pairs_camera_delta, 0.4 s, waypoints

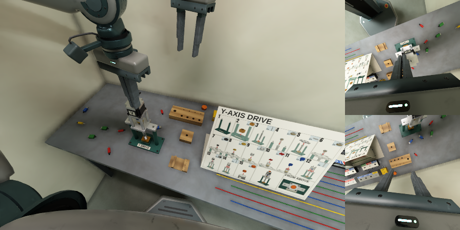R 56 -242 476, -1 64 76, -73 -53 44, 60. L -122 -38 418, -1 64 77, -88 -38 30, 3. Base. Head 9 50. Camera 1398, 0 -64 -77

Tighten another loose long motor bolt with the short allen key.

R: position x=+0 y=+0 z=+0 | L: position x=-1 y=-1 z=+2 rotation rx=-0.9 ry=+38.8 rz=+46.5 grip=-3 | base forward=+0 left=+0 turn_left=+0.0 | head pan=+0.0 tilt=-0.1
